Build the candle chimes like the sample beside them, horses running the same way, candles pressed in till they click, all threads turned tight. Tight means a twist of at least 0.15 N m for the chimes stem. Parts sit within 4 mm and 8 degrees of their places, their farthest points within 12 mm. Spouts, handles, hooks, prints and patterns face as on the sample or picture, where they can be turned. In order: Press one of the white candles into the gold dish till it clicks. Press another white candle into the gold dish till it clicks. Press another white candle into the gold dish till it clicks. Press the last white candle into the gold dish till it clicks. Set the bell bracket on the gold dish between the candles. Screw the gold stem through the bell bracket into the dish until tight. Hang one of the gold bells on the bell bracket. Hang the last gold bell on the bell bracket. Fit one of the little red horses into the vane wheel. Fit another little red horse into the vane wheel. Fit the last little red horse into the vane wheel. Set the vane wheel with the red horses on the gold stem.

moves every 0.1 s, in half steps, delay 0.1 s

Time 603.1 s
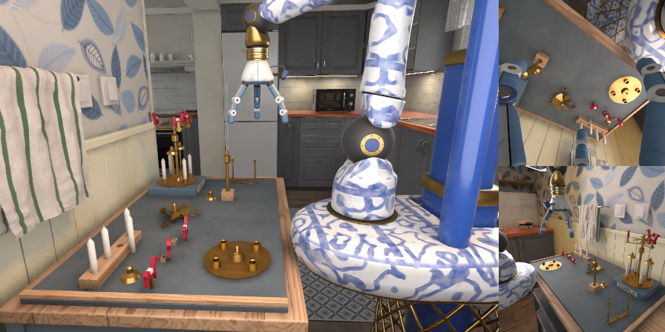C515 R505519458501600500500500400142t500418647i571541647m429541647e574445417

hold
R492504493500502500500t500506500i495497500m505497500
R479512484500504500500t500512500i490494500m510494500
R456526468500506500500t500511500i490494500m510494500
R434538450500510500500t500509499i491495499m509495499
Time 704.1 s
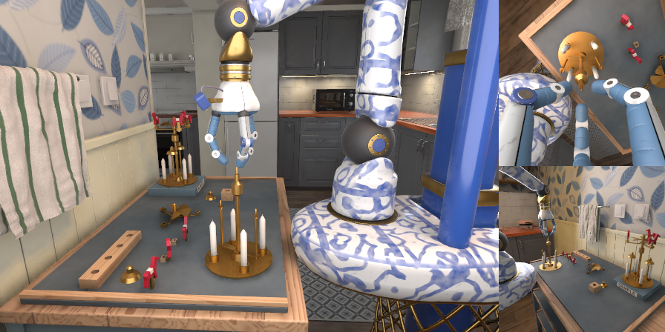C515 R492534394500600500461500592030t500477646i520511646m480512646e567445414

R436534481
R413560474
R402574471
R398584471
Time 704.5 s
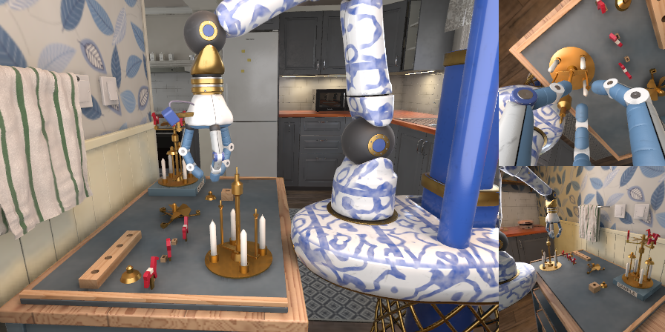C515 R478542390501600501461500592031t500477646i520511646m480512646e552446412

R398588471
R400588470
R402590471
R409592474
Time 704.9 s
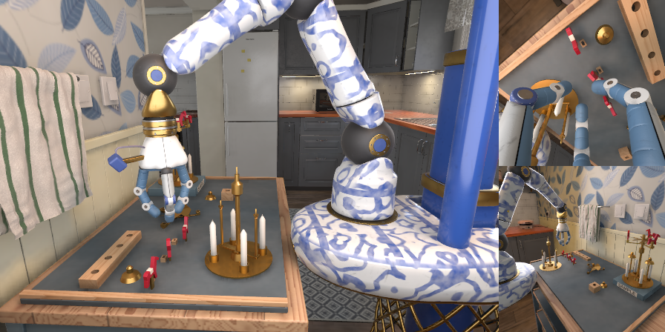C515 R457560384502600501461500592031t500477646i520511646m480512646e525455408

R417590476
R439574482498500504500
R462556490
R484530496
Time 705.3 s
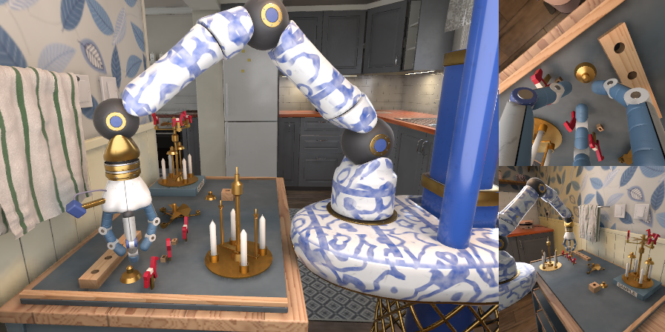C515 R442577379501600500461500592031t500477646i520511646m480512646e507470404

R495512499
hold
hold
R499508498t500501500i499500500
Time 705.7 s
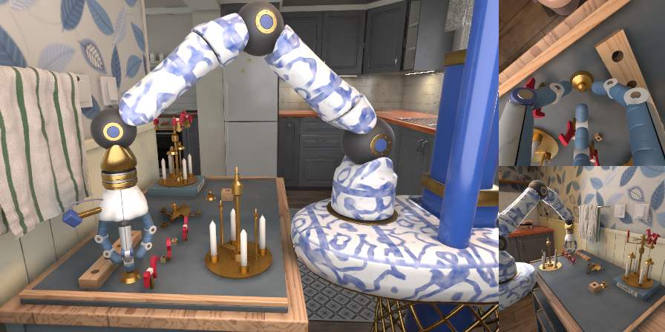C515 R440580379500600500461500592031t500477646i520511646m480512646e504473403

R501516497t500504500i496498500m503498500
R501520497
R500520500t500504500i496498500m503498500
R500512500t500504500i496498500m504498500
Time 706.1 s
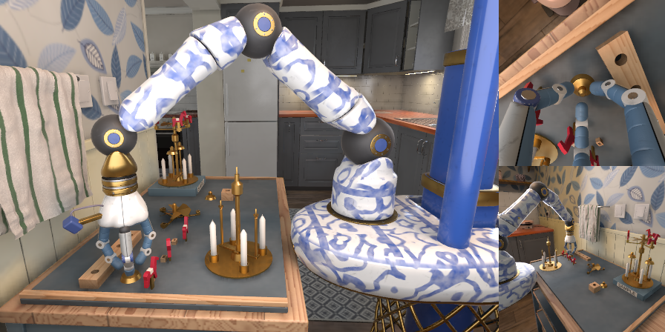C515 R440583379500600500461500592025t500480646i517510646m482510646e503474402

R500504500t500504500i496498500
Rt500504500i496498500m504498500
Rt500504500i496498500m504498500
Rt500504500i496498500m504498500
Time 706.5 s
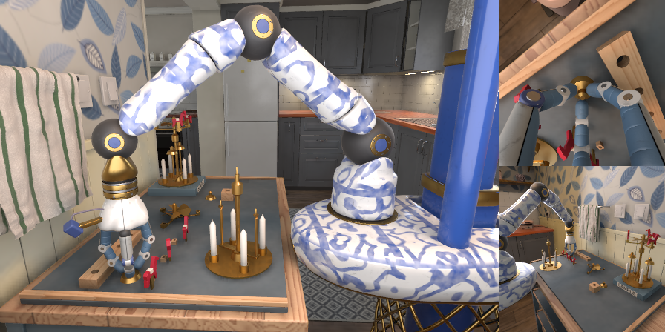C515 R440585379500600500461500592016t500485646i513508647m486508646e502475402

R501496502t500504500i496497500m504498500
R503482501t500504500i498499500m504498500
R506464503500502500500t500502499i496498498m503498498
R523440512500506500500t500506496i491495494m508495494
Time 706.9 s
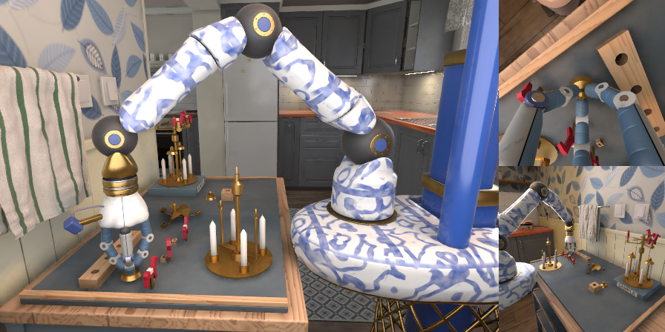C515 R440582379500600500461500592010t500488647i511507647m488507647e503474402

R542424522500510500500t500509494i486492491m513492491
R566416531500514500500
R579420538502516499500m512493493
R588426544502518499500
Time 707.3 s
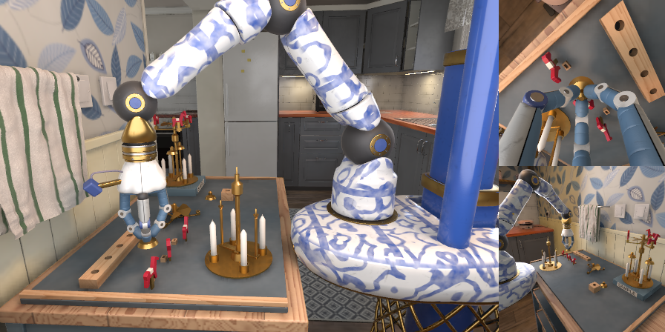C515 R451567384499600500469500595008t500489645i510506646m489506646e515463405

R591432547501520497500
R597438548499520498500
R596446547499520498500
R586460541501518497500
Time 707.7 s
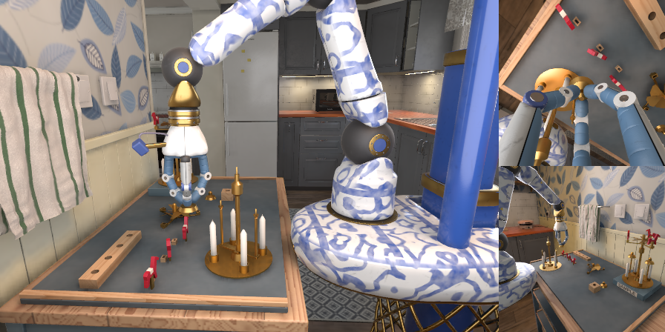C515 R470553393498600499482500598008t500489645i510506646m489506646e537450410

R570476534501514497500
R545496523501510497500
R523510512
hold
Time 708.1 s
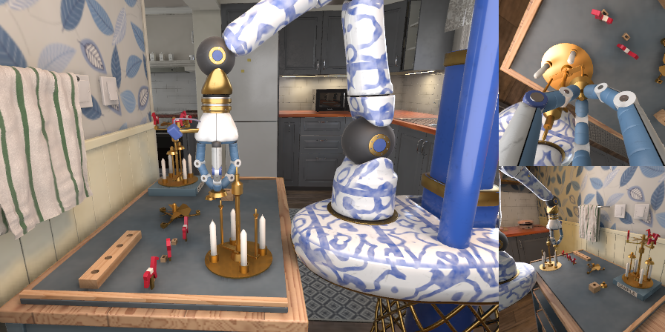C515 R483549399499600499492500600008t500489645i510506646m489506646e553446413

R501504502
hold
hold
R502502503
R503506505499502503500
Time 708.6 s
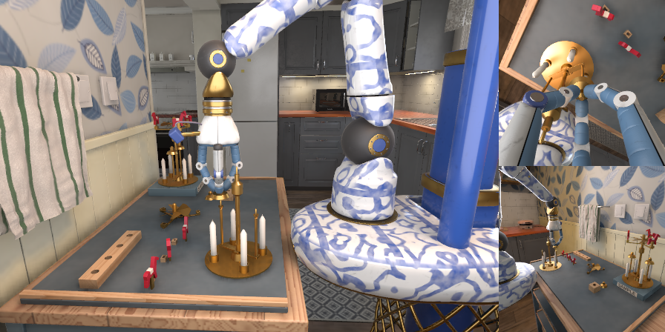C515 R483550400500600500492500600008t500489645i510506646m489506646e553446413

R502514503
R501520502501500502500
R500522500
R500520500
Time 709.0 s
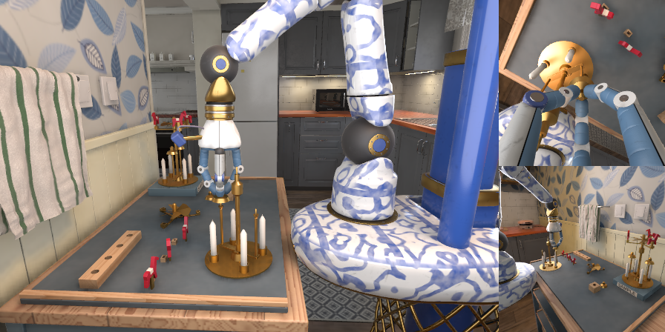C515 R484553400498600500492500600008t500489645i510506646m489506646e552446413

R500512500
R500504500
hold
hold
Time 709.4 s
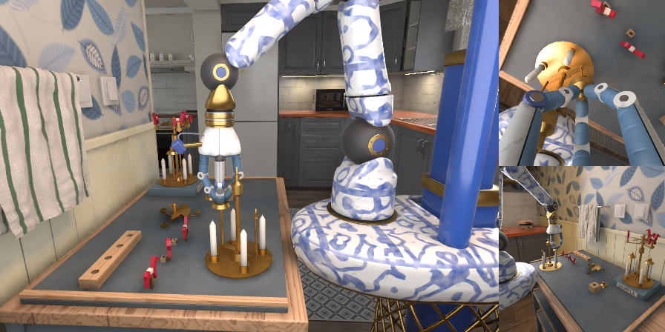C515 R484556400498600500492500600008t500489645i510506646m489506646e551446413

Rt500504498i494496497m506496497
Rt500501500i499500500m501500500
Rt500499500i501501500m499501500
Rt500498500i501501500m499501500
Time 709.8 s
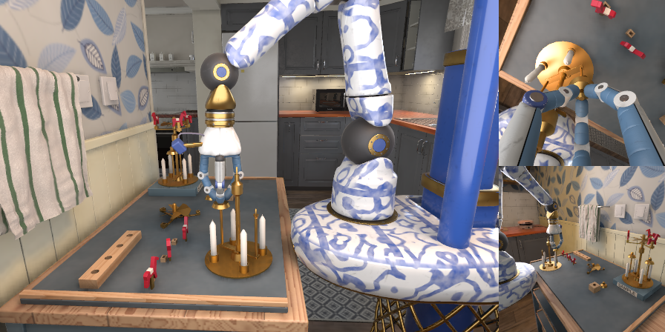C515 R484556400498600500492500600010t500487646i511506647m488507646e551446413

Ri502501499m498501499
R500498500t500497500m498501500
R500482500t500491500i509505500m492504500
R499464505m493504501
R498450520500498500500t500493501
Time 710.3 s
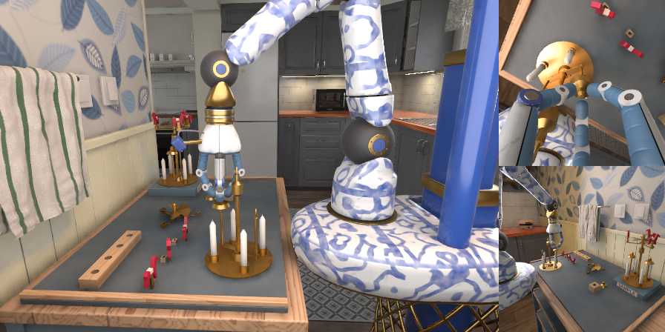C515 R484553400498600500492500600022t500481646i516509646m483510646e551446413

R493446541500494500500
R485460571500490500500
R479482600501488497500
R474506616501486497500
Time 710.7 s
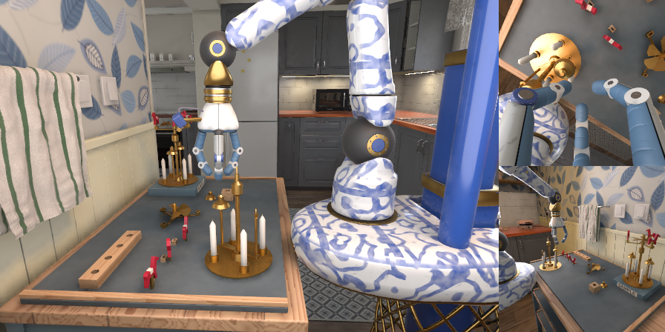C515 R482544411498600499487500599031t500476647i521512646m480512646e556445415

R474522619502484499500
R475534621503484501500
R476540620503484501500
R476546615503484501500
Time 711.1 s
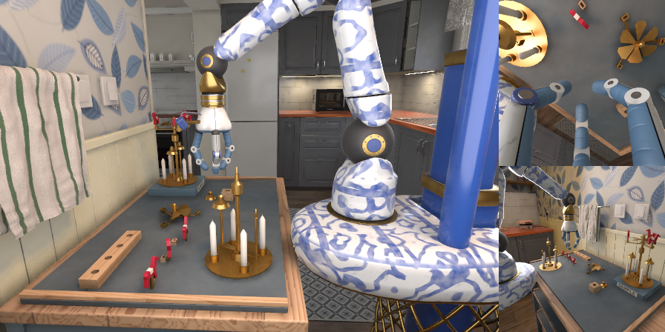C515 R476549436499600499476501597032t500476647i521512646m480512646e548447418

R476550615502484499500
R476554615502484499500
R476558611503486501500
R478562610503486501500
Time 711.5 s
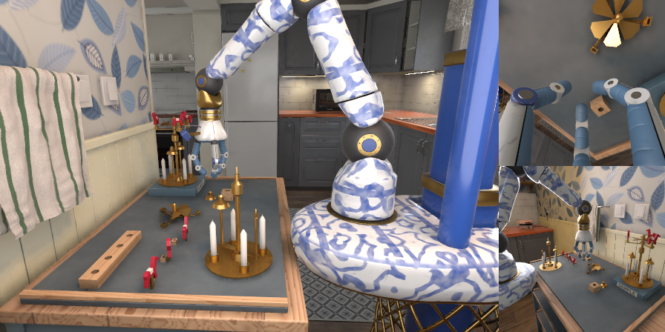C515 R471560461500600499465501594032t500476647i521512646m480512646e533452426

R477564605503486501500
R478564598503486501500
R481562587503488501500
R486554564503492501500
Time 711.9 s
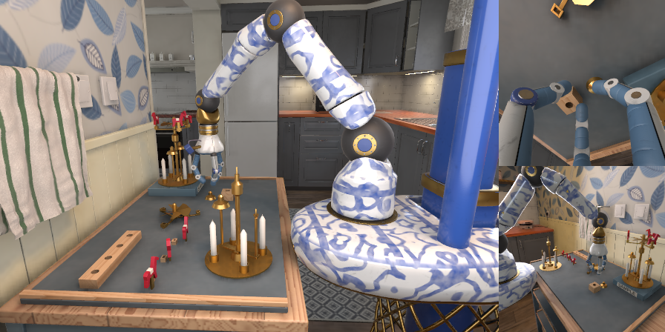C515 R467573482501600499456501590032t500476647i521512646m480512646e520462439

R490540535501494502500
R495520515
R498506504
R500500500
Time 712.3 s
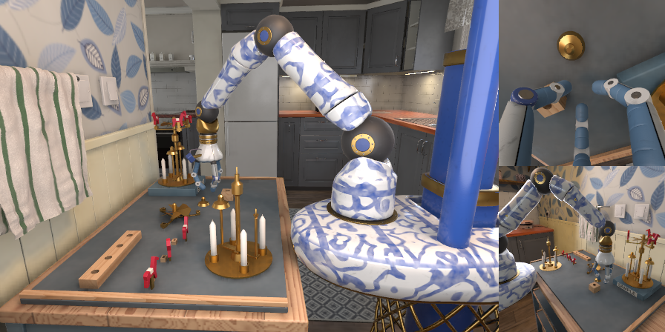C515 R465580489500600499452501588032t500476647i521512646m480512646e515469446

hold
hold
R497486486500494500500
R493474472500484500500
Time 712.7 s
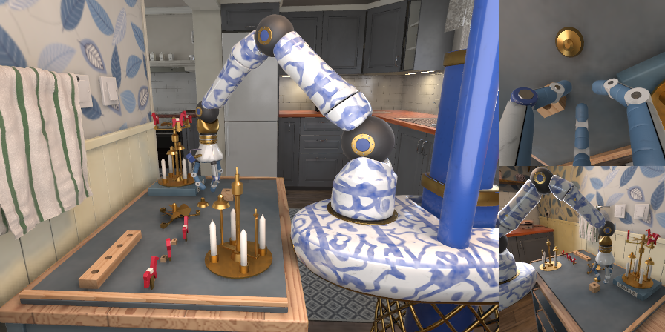C515 R466580489500600500452500588032t500476647i521512646m480512646e515469446

R488464451502472499500
R483466438502464499500
R486488443500468500500
R490514458500476500500
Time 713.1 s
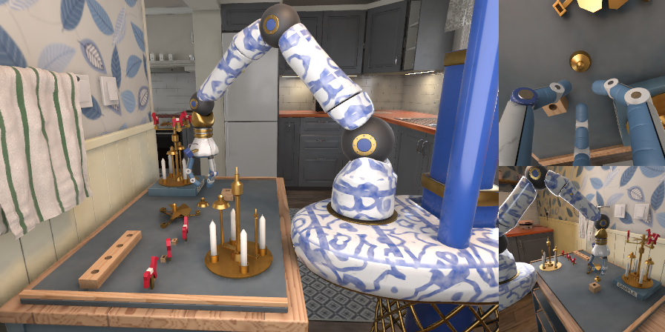C515 R463573479500600501435499576032t500476647i521512646m480512646e518464441

R493534476500486500500
R496538489
R500524496497498499500
R500508500
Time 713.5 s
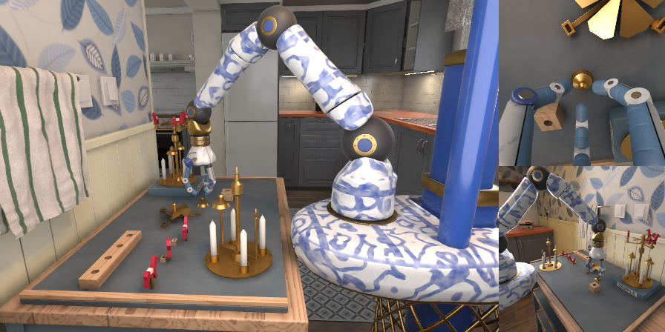C515 R462580474500600500428500570032t500476647i521512646m480512646e516465440

R500500500500500500500
hold
hold
R500508500t500503500i498499500m502499500
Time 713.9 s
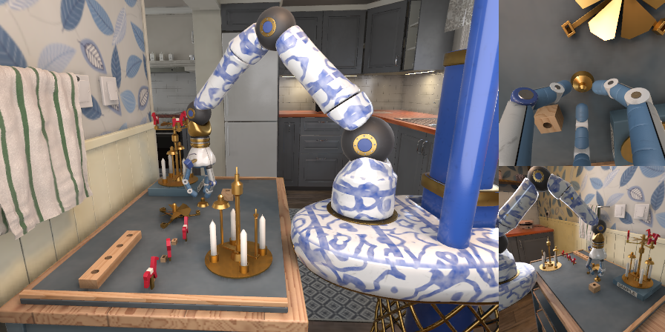C515 R462580474500600500428500570032t500476647i521512646m480512646e515466440

R500518500t500506500i496498500m504498500
R500522500
R500520500t500506500i496498500m504498500
R500512500t500506500i496498500m504498500
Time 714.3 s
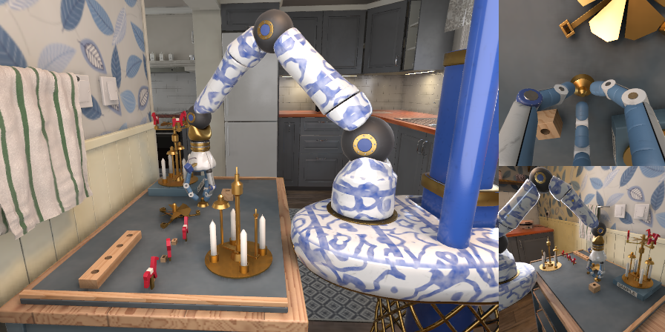C515 R461583474500600500428500570023t500482647i518510646m483510646e514467441

Rt500506500i496498500m504498500
Rt500506500i496498500m504497500
Rt500506500i496497500m504497500
Rt500506500i496497500m504497500
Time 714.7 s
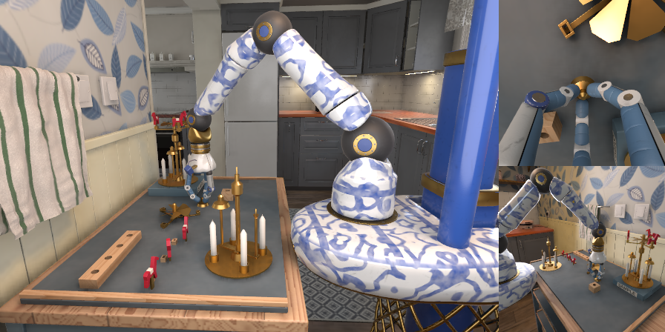C515 R461584474500600500428500570012t500489647i513508647m487508647e513468441

R502498499t500502499i499499499m501499499
R503484498t500505496i494496496m506496496
R509464495500498500500t500509494i489493493m512493493
R525442479t500511494i486492492m514492492
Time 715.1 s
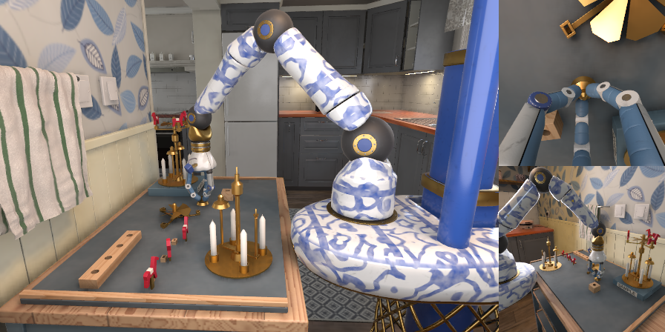C515 R462582474500600500428500569009t500491647i512507646m488507646e514467441

R544426461500496500500
R558420444500494500500i487493493
R565420433499494498500
R566422423499494498500
